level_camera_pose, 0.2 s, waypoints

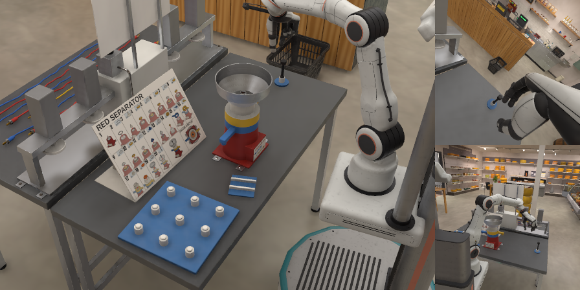R 233 1072 1870, 0 100 -1, 38 1 93, 43, tips 21 35 177, 34 98 178, 9 99 178, -14 57 94, -30 55 85. Base. Camera 2086, 0 65 76, 100 0 0
R558768717500600499538501593043t500500500i500500500m500500500r500500500l500500500 B500500500

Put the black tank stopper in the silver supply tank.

R562776728501600501543499590043
